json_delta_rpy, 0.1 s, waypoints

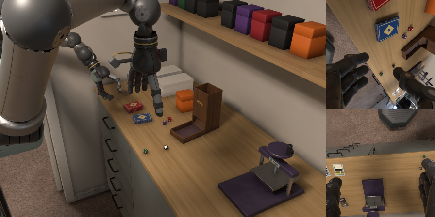R 399 -261 1325, 0 0 -100, 0 100 0, 126, tips 0 -75 145, 23 74 147, 0 74 147, -23 74 147. L 482 351 1037, 40 -50 -77, 77 -27 58, 40, tips 0 30 145, 23 -28 147, 0 -28 147, -23 -28 147. Camera 112 -949 1724, 38 78 -50, 90 -44 0

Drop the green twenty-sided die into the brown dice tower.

{"right": {"position": {"x": -0.2, "y": -0.7, "z": -0.1}, "index": {"index_x": 0.0, "index_y": -0.1, "index_z": 0.0}, "middle": {"middle_x": 0.0, "middle_y": -0.1, "middle_z": 0.0}}, "left": {"position": {"x": 2.9, "y": -21.5, "z": -15.9}, "rotation": {"roll": -2.6, "pitch": 1.1, "yaw": -1.2}, "grip": 0.31, "thumb": {"thumb_x": 0.0, "thumb_y": 0.2, "thumb_z": 0.0}, "index": {"index_x": 0.0, "index_y": -0.2, "index_z": 0.4}, "middle": {"middle_x": 0.0, "middle_y": -0.2, "middle_z": 0.4}, "ring": {"ring_x": 0.0, "ring_y": 0.1, "ring_z": 0.2}}}
